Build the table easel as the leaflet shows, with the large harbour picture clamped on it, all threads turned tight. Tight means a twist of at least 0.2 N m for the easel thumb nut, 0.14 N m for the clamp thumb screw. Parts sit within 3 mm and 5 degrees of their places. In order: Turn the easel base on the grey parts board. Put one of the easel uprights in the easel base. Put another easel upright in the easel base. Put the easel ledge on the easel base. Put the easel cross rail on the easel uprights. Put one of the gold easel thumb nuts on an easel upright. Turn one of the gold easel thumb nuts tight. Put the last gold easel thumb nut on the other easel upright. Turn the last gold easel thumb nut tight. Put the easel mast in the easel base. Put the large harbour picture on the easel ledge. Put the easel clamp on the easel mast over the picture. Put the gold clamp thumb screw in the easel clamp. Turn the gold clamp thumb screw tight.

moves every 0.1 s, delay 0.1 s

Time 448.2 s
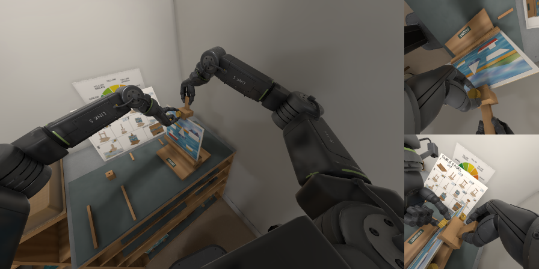C546 R487579377486598485430501571018t513523604i518554606m503553605r489547603l477548592e568557325 L476589366568524569504405530011t513477604i513445605m506462553r492464547l482465543e409557279 E480545

L500499498514506514500t500490498i501509498
Lt500501500i499500500
L500500499495498495500i499499500
L500500499478492478500t500502500i500498500
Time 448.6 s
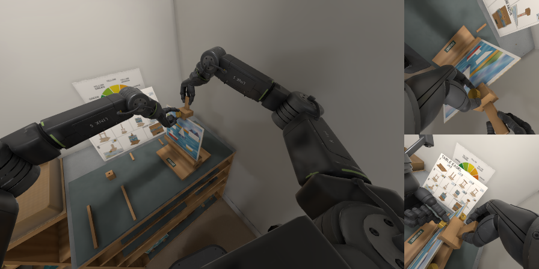C546 R487579377486598485430501571018t512523604i518553606m503553605r489547603l477548592e568557325 L476589366569524568521403514013t513479605i513444606m506462553r492464547l482465543e408555278 E480545

L500500499464487463500t500502500i500498500
L501500498455484454500t500503500i500497500
L501499497451483450500t500504500i500496500m500501504r500500502l500501503
Rt503516495i499489496 L501498497450483449500i500496500m500502506r500501503
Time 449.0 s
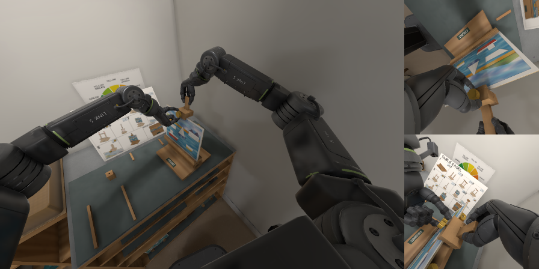C546 R487579377486598485430501571018t512523604i518554606m503553605r489547603l477548592e568557325 L476589366568525569483414548017t512481604i512441606m506462553r492464547l482465543e412562280 E480545

L501498497450483448500m500502506r500502504l500501505
L500498498450482448500m500500505r500501505
L500499498450482448500t500501500m500499504r500500503
L500499498450482448500r500499503l500500501
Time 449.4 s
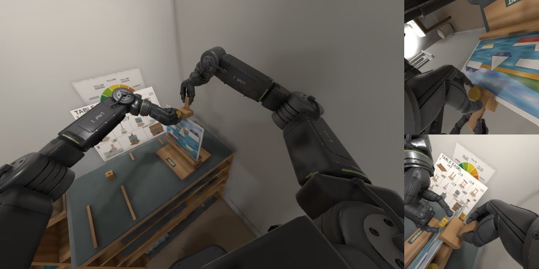C546 R487579377486598485430501571018t513523604i518554606m503553605r489547603l477548592e568557325 L476588366569525568438472573020t512483604i512437606m506464560r492466552l482466548e416572281 E480545

L499500498450482448500r500500502l500500501
L499500498450482448500
L499500498450482448500
L499499498450482448500l501501501
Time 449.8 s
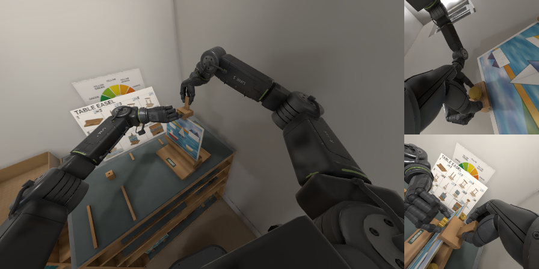C546 R487579377486598485430501571018t513523604i518554606m503553605r489547603l477548592e568557325 L476588366569525568430546554021t512484604i512437606m506463562r492466555l481466549e417585276 E480545

L499499498455484453500t500495500i500506500r500500501
L499500497464487463500
L499500497476491475500t500495500i500506500
L500500498487495486500t500496500i500506500
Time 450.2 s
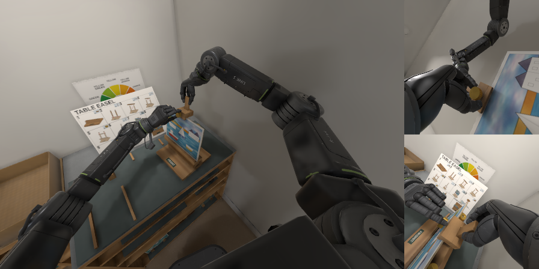C546 R487579377486598485430501571018t513523604i518554606m503553605r489547603l477548592e568557325 L476588366569525568457590511015t512480604i512442606m506463562r492466556l482467550e416597268 E480545

Lt500496500i500502500
Lt501496499i501507498
Lt502487496i503515495m500500498r500500498l500500498
L500499498t503480493i504522492m500500497
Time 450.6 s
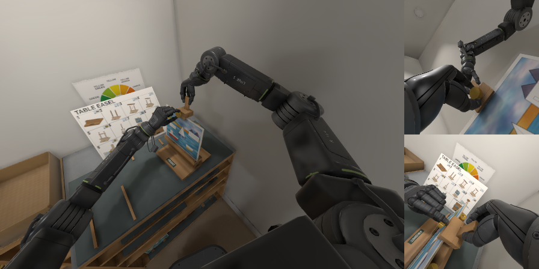C546 R487579377486598485430501571018t513523604i518554606m503553605r489547603l477548592e568557325 L476588366569524568465594502012t512478605i513444606m506463562r492466556l482467550e417599267 E480545

Lt503479493i504522492r500500497l501500498
L500499498505502505500t501487496i501516495m500500497l501500498
Rt502515496i499487496m500499500 L500500498515505515500t501490497i499514495r500500498
L501500498524508524500t503487496i499516494m500500497r500500498l500500498
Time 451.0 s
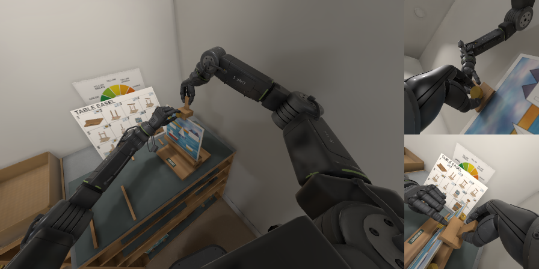C546 R487579377486598485430501571017t513523604i518554606m503551604r489547603l477548592e568557325 L476588366569524568463593504010t511477604i514444606m506463558r492466553l483467547e417598268 E480545

L500499498530510530500t504492498i501510497r500500498l500500498
L500499498532511533500m500500497r500500498
L500500498532512534500t501492498r500500498l500499498
L499500498533512534500m500500498r500500498
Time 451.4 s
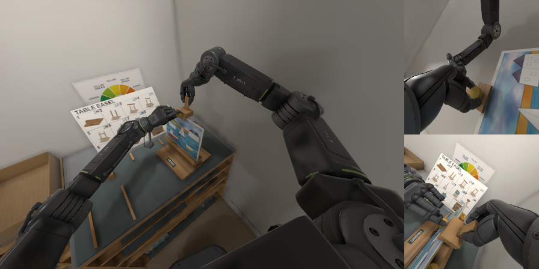C546 R487579377486598485430501571017t513523604i519554606m503551605r489547603l477548592e568557325 L476588366569523569440571536011t514477604i512444605m506463555r492466550l483467545e417589274 E480545

L499500498532512534500
L499500498533512534500i502512497m500499498r499499498l500499499
L499500499532512534500t501491498i502513496
L499500499532512534500i502514496
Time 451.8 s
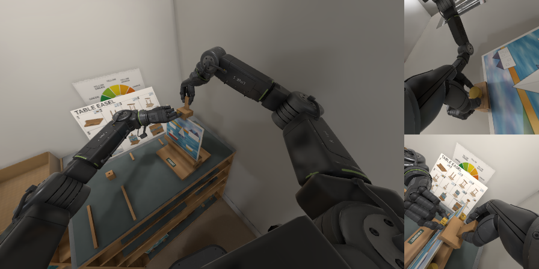C546 R487579377486598485430501571017t513523604i519554606m503551605r489547603l477548592e568557325 L476588366569523569428529563011t513477604i512443605m506462553r492466548l482466543e418580279 E480545

L499500499532512534500t502489497i503516495r500499499
L499500499533512534500t502486496i503518494l500499500
L499500498533512534500t503484495i504520493r500499499
L499500498533511534500t504482494i504522492
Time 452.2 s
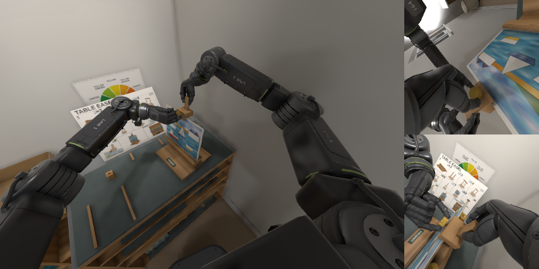C546 R487579377486598485430501571016t514524604i519554606m503551605r489547603l477548592e568557325 L476588366569524568435479573011t512477604i512444605m506462552r492465547l482465543e416572281 E480545

L499500498533511533500t504481494i504522492
L499500499532511533500t504480494
L499500499532512533500
Rt501514496i498486496 L499500499532512534500e490477497
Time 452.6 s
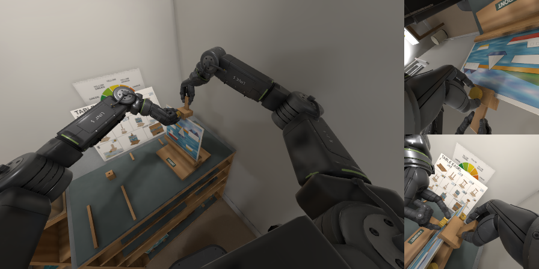C546 R487579377486598485430501571016t514524604i519554606m503551605r489547603l477548592e568557325 L476588366569524569463430561011t511478604i516446605m506462552r491464547l482465543e413566281 E480545

L499500499533512534500t506479493
L499500499533512534500
L499500499533512533500
L499499499529510529500t507478493
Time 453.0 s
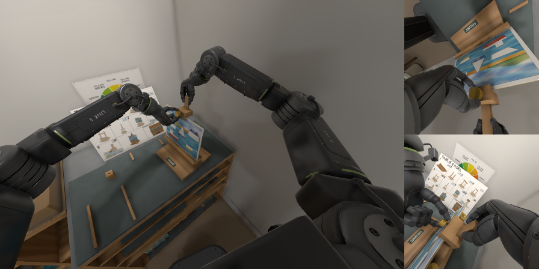C546 R487578377486598485430501571016t514524604i518555606m503551605r489547603l477548592e568557325 L476588366569524568495408538011t511478604i516446605m506462552r491464547l482465543e409558280 E480545

L499499499522508522500
L500499498513505514500t503489497i499511496
Lt499500500i500501500
L499499499494498495500t498501500i501500500
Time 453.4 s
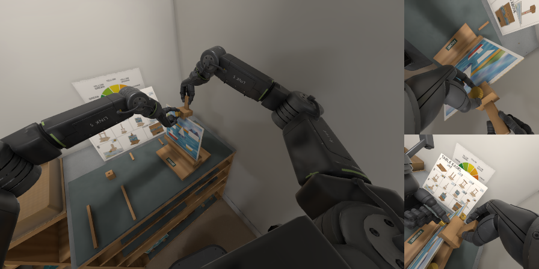C546 R487578377486598485430501571016t514524604i518555606m503551605r489547603l477548592e568557325 L476588366569524568519403514012t513478604i515445605m506462552r491464547l482465543e408555279 E480545

L499499499478492478500t498502500i501499500
L500499499464487463500t499502500i501498500
L500499499455484454500t500502500
L501499498452483450500t501505500i499495500m500501504r500500502l500502502
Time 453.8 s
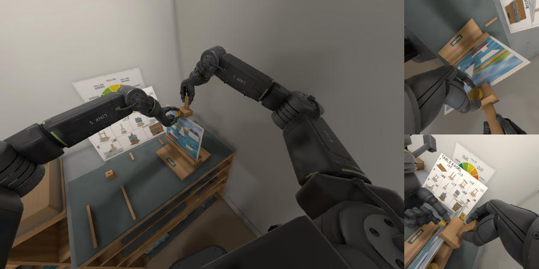C546 R487578377486598485430501571017t514524604i518555606m503551605r489547603l477548592e568557325 L476588366569525569496407537016t511481604i516443606m506462552r491464547l482465543e410560280 E480545

L500498498450482449500t501503500i497496500m500501505r500501503l500501502
L500498498450482448500i497496500m500500505r500502506l500502504
L500498498450482448500m499500505r500500504
Rt500514496i498485495m501499500 L500499498450482448500i499499500m499500505r500500502l500500501
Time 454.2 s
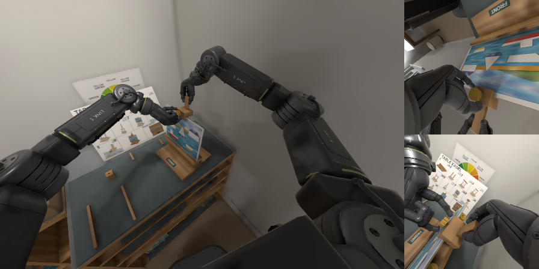C546 R487578377486598485430501571017t513524604i518555606m503551605r489547603l477548592e568557325 L476588366568525569446454571021t512484604i514438606m506463557r492466551l482467546e415569281 E480545

L500500498450482448500m500501504r500500502l501500501
L499500498450482448500l501500501
Rt501516495i500486495m501497499r500498500l500498500 L499500498450482448500
L499500498450482447500r500500502l500500501
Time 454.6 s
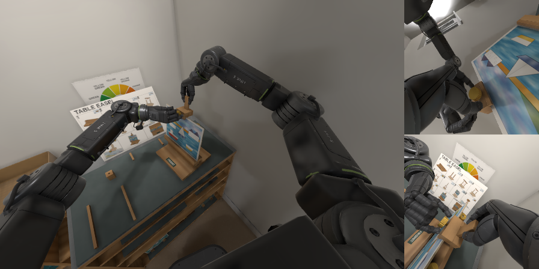C546 R487578377486598485430501571015t513524604i516553606m503551605r489546603l477548592e568557325 L476588366568525569427528562021t512484604i513438606m505464562r492466554l482467548e417582278 E480545

L499500498450482447500l500500501
Rt501519493i499484494 L499500498455484453500t501495500i500506499l500500502
Rt502522492i499482493m500497499 L499500497464487463500
Rt502523492 L499500497476491475500
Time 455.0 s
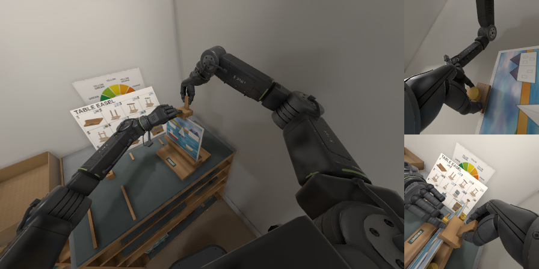C546 R487578377486598485430501571015t513524604i517553606m504550605r489545603l477547592e568557325 L476588366569525568450585519017t512482604i513441605m506464562r492466555l482467549e416595270 E480545

L500499497487495486500t500496500i500504500
L500499498i500499500
Lt500496500
Lt500497499i500504499
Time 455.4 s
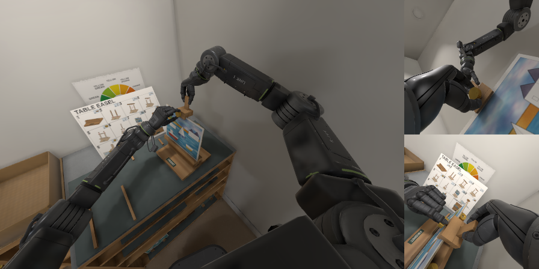C546 R487578377486598485430501571016t513524604i516554606m504550605r489545603l477546592e568557325 L476588366569525568464593502013t513479605i513442605m506464562r492466555l482467550e416599267 E480545

Lt501489497i501513497m500500498r500500498l500500499
Lt502481494i503521494m500500497l500500498
Lt502479493i503521493r500500497l501500498
L500499498502500501500t502478493m500500497l501500498
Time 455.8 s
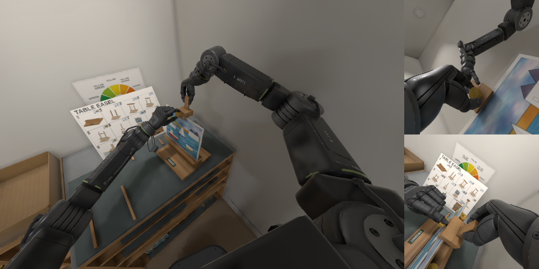C546 R487578377486598485430501571016t513524604i516554606m504550605r489545603l477546592e568557325 L476588366569524568465594502010t513477604i513444605m506464560r492466554l482467549e416599267 E480545

L500499498510503510500r500500498l501500498
L500499498519507520500m500500497r500500498l500500498
L500499499527510528500r500500498l500500498
L500500499531511532500
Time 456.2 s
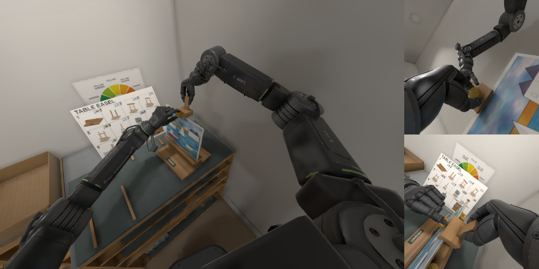C546 R487578377486598485430501571016t513524604i516554606m504550605r489545603l477546592e568557325 L476588366569524569455588514010t513477604i512444605m506464557r492466551l482467546e416595270 E480545

L500500498532512533500t501479492m500500497r500500498l500500498
L500500498533512534500
L500499498533512534500
Rt502523492i501480493m500499500 L500499499533512534500i504521493m500499499r500499498l500499499
